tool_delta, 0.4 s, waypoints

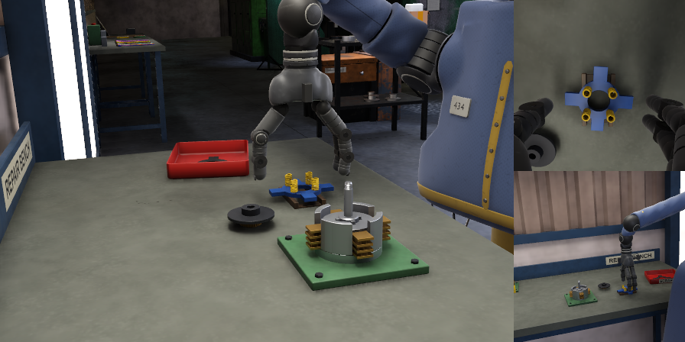R 70 285 1050, -1 100 0, 98 1 20, 129, tips 0 -77 177, 15 75 178, -15 74 178. Base. Camera 347, -1 27 96, 100 4 0

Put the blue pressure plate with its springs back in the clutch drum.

R500500538500500500501t500499500i500500500m500500500 B500500500
